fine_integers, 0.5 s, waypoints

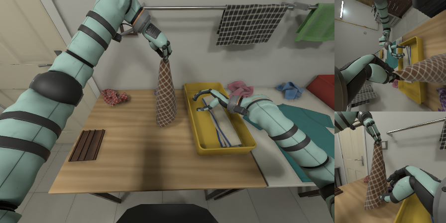R 498 -122 217, 3 81 -59, 92 20 33, 35, tips 13 16 105, 18 63 106, 3 63 105. L 597 7 357, 40 -26 -88, 56 83 1, 0, tips 15 -40 103, 19 -45 106, 4 -34 104. Base. Head 0 40. Camera 149 -1 558, 67 0 -74, 0 -100 0
49847,-12238,21652,-13745,-20187,-10499,3478,1252,1577,10455,1784,6306,10555,342,6325,10547,59732,681,35714,7839,25407,-1866,0,1458,-4008,10277,1873,-4518,10640,379,-3447,10362,0,0,0,-10,7012

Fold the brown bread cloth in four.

49085,-12228,21513,-12892,-22863,-9031,3492,1274,1639,10456,1779,6268,10552,345,6286,10541,56521,3835,29898,7939,25912,-1757,12,1708,-6767,8521,1488,-1811,9160,515,-2668,9744,-1,10,3,-10,7016
